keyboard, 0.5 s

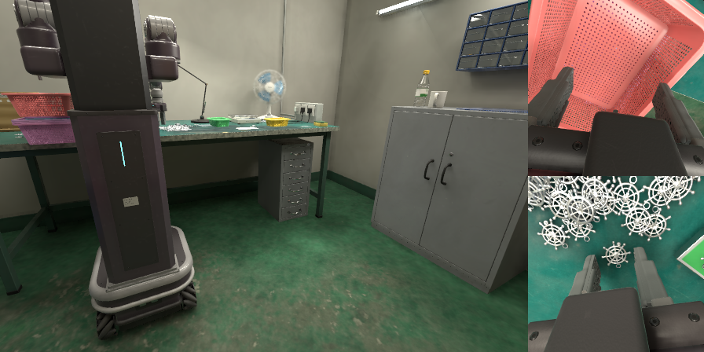R -655 188 1556, 1 100 0, -31 0 -95, 41. L -920 -51 1143, 1 100 0, 79 0 61, 94. Base. Camera 963, 1 32 95, 100 -2 0

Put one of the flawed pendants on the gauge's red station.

R> f9
